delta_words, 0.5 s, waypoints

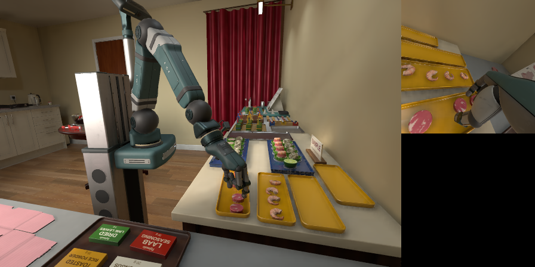R 88 275 493, 13 99 8, 49 0 -87, 28, tips 15 17 125, 15 77 126, 6 44 74. Base. Camera 314, -1 23 97, 100 4 0

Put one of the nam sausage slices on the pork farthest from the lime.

R down 19 tipaway 0 open 1t500500500m500500500 B500500500
